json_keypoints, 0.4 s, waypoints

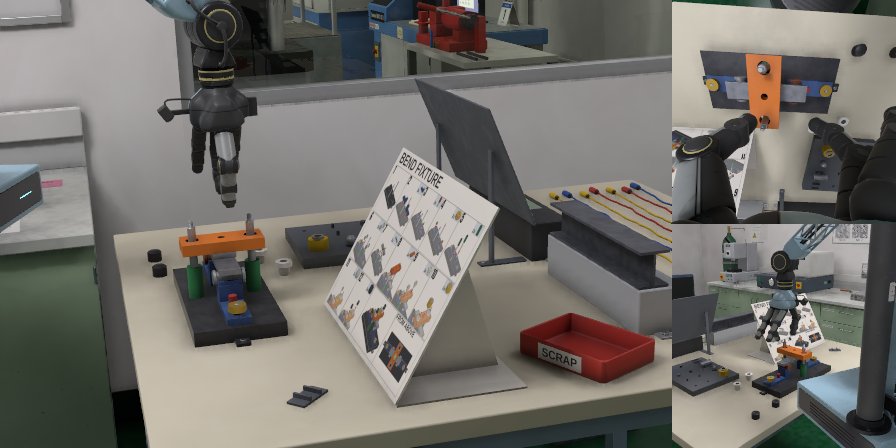R 580 48 204, 0 0 -100, -36 93 0, 70, tips 0 -49 176, 30 125 156, 0 45 178, -30 121 160. Base. Camera 1009 -1709 642, -13 95 -27, 99 12 -4
{"arm": {"points": [580.4, 48.3, 323.9, 596.5, 5.7, 204.0, 564.1, 90.0, 203.7], "thumb": [0.0, -49.0, 176.0], "index": [30.3, 125.0, 156.4], "middle": [0.0, 44.6, 177.8], "ring": [-30.3, 121.0, 160.3]}, "base": [0.0, 0.0, 0.000]}

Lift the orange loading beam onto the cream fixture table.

{"arm": {"points": [578.8, 10.4, 318.4, 594.8, -32.4, 198.6, 562.4, 52.2, 198.3], "thumb": [0.0, -48.1, 176.0], "index": [30.3, 124.4, 157.3], "middle": [0.0, 45.4, 177.9], "ring": [-30.3, 126.0, 155.9]}}
